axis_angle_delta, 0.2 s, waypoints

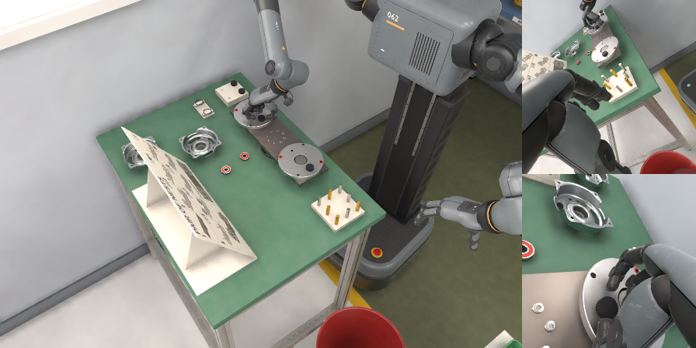R 395 -319 62, 0 -1 -100, 60 -80 0, 19, tips 17 21 108, 26 71 109, 6 44 74, -13 40 67. L 449 380 242, 0 0 -100, 0 100 0, 96, tips 17 13 122, 29 -106 123, 6 -107 125, -18 -107 121. Base. Camera 1109 502 1124, -41 -47 -78, -74 68 -3

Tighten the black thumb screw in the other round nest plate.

right position: 0.1 0.0 0.1; rotation: 0.02 -0.01 1.00 27.5; gripper: 1.9; thumb: 0.0 -0.1 0.0; index: 0.0 0.0 0.0; middle: 0.0 0.0 -0.1; ring: 0.0 0.0 0.0
left position: 0.0 0.0 0.0
base: 0.0 0.0 0.0
